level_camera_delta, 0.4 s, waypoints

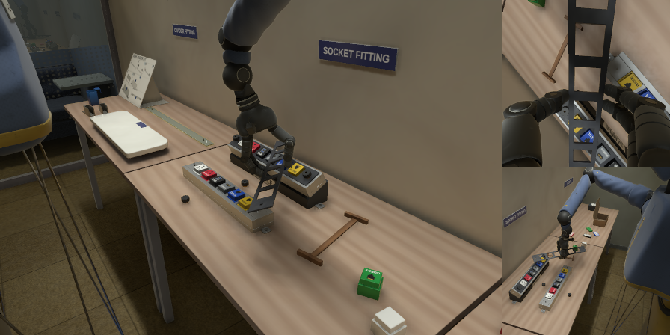R 46 442 934, 34 94 -7, -92 34 20, 56, tips 0 -40 176, 15 39 178, -15 39 178. Base. Camera 1396, -2 43 90, 100 4 0

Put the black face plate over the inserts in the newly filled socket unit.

R416500555499464497485t500511498i500491499m500492499 B500500500
